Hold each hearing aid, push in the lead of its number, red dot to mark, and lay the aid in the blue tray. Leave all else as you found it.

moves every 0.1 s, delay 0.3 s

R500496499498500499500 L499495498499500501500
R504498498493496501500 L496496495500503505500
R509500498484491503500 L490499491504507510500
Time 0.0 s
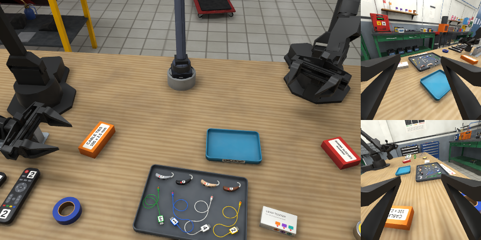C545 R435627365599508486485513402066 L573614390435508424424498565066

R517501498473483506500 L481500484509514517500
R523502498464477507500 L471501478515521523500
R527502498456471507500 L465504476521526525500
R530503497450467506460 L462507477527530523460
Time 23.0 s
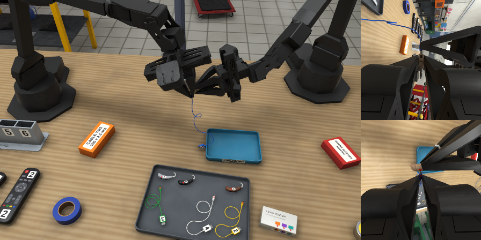C545 R507615384532595494595468498004 L508616393408527472474404495008

R503482510494500496500 L500488494499498503500
R504481513495499496500 L500488492
R506482517496498495500 L501489490499497503500
R507482523498496495500 L502489487499497503500
R508482528500495495500 L503489484499496503500
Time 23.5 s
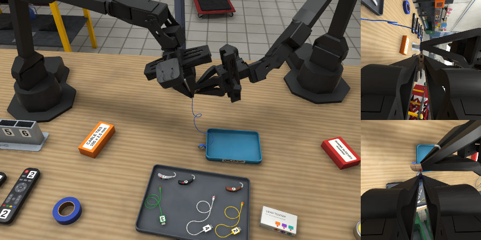C545 R507615383532594489595468498004 L508615392408527471474404494008

R510481534501494495500 L505490481500495502500
R511481539502493495500 L506490478500494502500
R511480540 L506490477
hold
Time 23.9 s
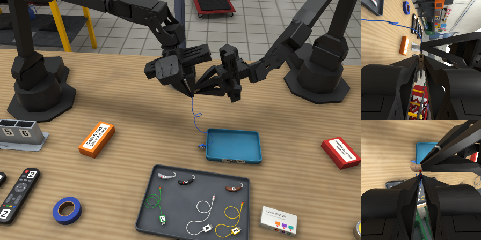C545 R507614383532594487595468499004 L508615392408527471474404494008

hold
R507482522501497494500 L503489487499497503500
R503484508500501493500 L501489495499499503500
R502484505500502492500 L501489496
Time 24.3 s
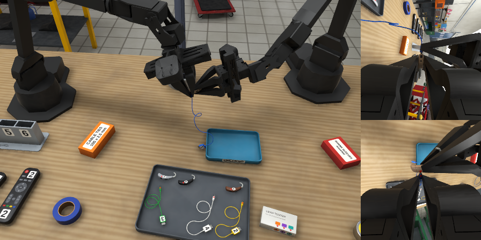C545 R507614384532594487595468499004 L508615392408527471474404494008

R502484506500502492500 L501489495
R503484510501501491500 L502489493499498503500
R505483515501501491500 L502490490499497503500
R507482520501499492500 L503490487499496503500
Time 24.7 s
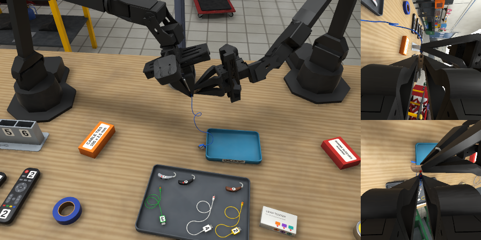C545 R507614384534593487594465497004 L508615392408527471474404494008

R509481526502497493500 L504491484500495502500
R510481532502495494500 L505492482500495502500
R511481535502494494500 L506493480500495502500
R512480538 L506492479500494502500
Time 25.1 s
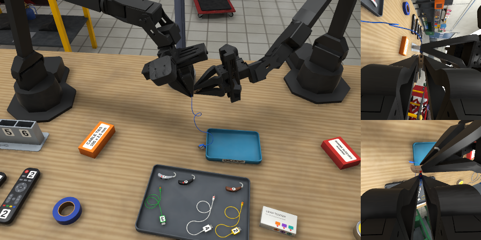C545 R507614384538592486592461494004 L508615392408526471474404494008

R513479540 L507492477
R513479540502493494500
hold
hold
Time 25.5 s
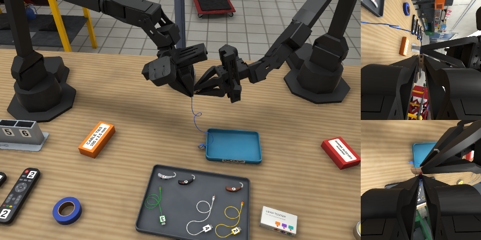C545 R507615384538591487592461493004 L508615392408527470474404494008

R511480530501494495500 L505490482500495503500
R509482519501496495500 L503489487499496503500
R506484512500498496500 L501488492499498503500
R504485505500499496500 L500488496499499503500
R502486501499500497500 L500488499499500503500
R501487498 L499488501499501503500
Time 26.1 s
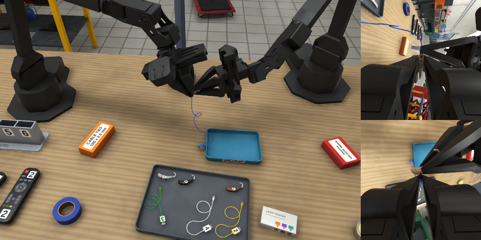C545 R507615384538592487592461493004 L508615392408526470474404494008

R501487497 L499488501
L499488501
R501487496
hold
L499488501498500503514
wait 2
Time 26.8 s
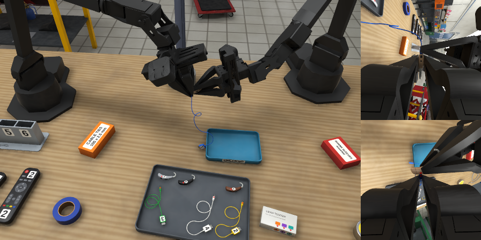C545 R507615384538592487592461493004 L508615392408526471474404494008

hold
hold
hold
L506486503
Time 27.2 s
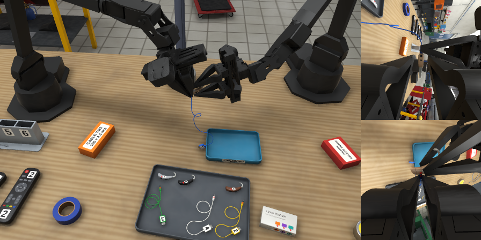C545 R507615384538592487592461492004 L508615392408526470474404494022

R501488498498500497500 L515484505
R497490495498502497500 L530481508
R495495492497504498500 L545478509
R507513488495508501500 L554477511498498503500
R523531484492512504500 L557478513
R538549483490515508500 L554480513
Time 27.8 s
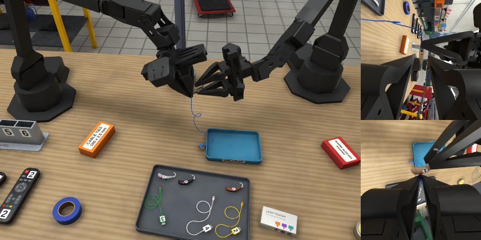C545 R507615383538592486592461492004 L513614394408526471474404494022

R547554484488516509500 L547483511
R546552485487516508500 L535486508
R540550485488514507500 L523489506498500502500
R528545488491510504500 L514491505
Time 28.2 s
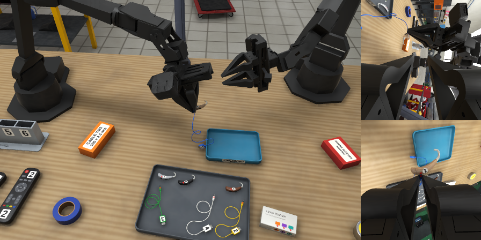C545 R512628378528593475592467480004 L530610398408525470475403494022

R517538492494505502500 L508492503
R510524496
R508511498 L503493500
R508500499
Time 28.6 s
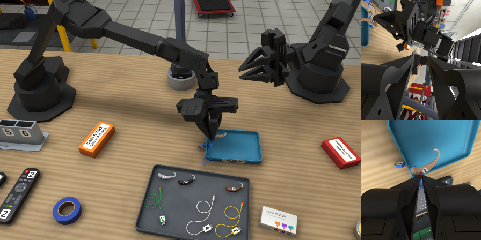C545 R522648374513592462592475470004 L537608400408525469476403494022

R507496500
hold
R505494501
hold
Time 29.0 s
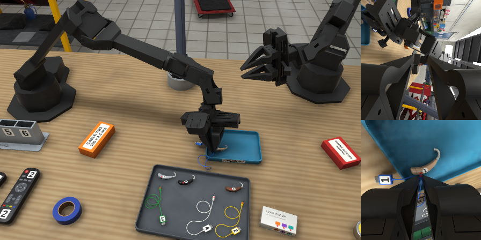C545 R523655373512591461592475469004 L538608400408525470475403495022

hold
hold
hold
R504494501500500498510
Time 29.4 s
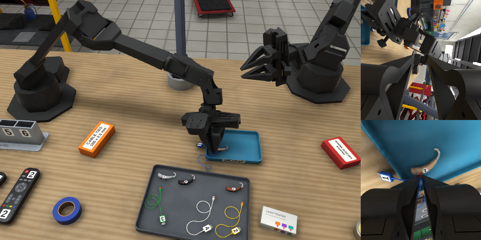C545 R523655373512591460592474469004 L538608400408525470475403495022

R504494501500500498509
hold
hold
R504493501
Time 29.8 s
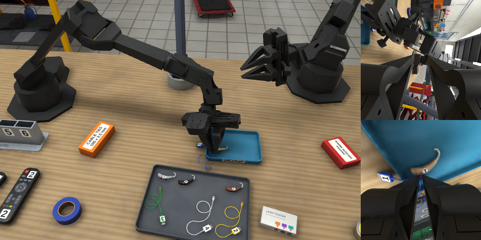C545 R524655373512591460592474469013 L538608400408525470475403495022

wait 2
L505500494499500501500
L509508487499500500500
L516517472499500499500
L523523458498500499500
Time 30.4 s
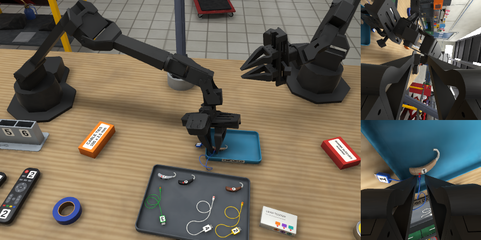C545 R524656373512591461592474469013 L538608400408525470476403495022

L530527447497500499500
R504490501 L533527441496500500504
R505476501499499496500 L533526445497500500500
R506459501499500495500 L530522453
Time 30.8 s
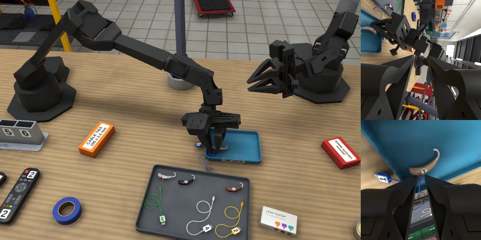C545 R524656373512591461592474469013 L545617390409527470473404495022

R504441499500502493500 L522514465498501500500
R503426494501505490500 L514506476
R505429486505514484500 L507500484
R505444477510524479508 L503496489
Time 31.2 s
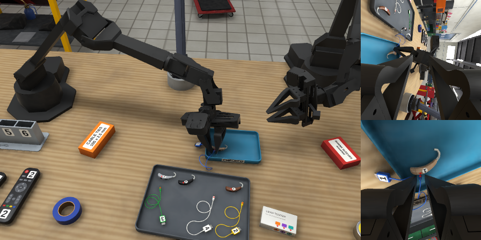C545 R523653374511592461592476468013 L555627375409528470472404496026

R505460470515531475500 L502494491497500501500
R504469468517534474500 L501493493
R505474469517534474500
R505476473517534475500
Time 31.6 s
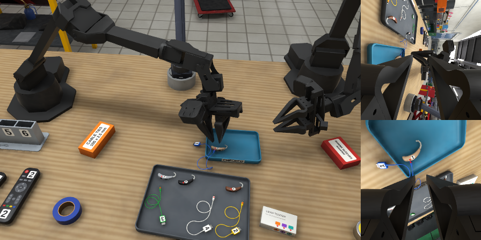C545 R523643370517593468579468447021 L557628373409529471471404496026

R506475474517533475500
R506475475517533475500
R505475474516533475500
R504474473516533475500
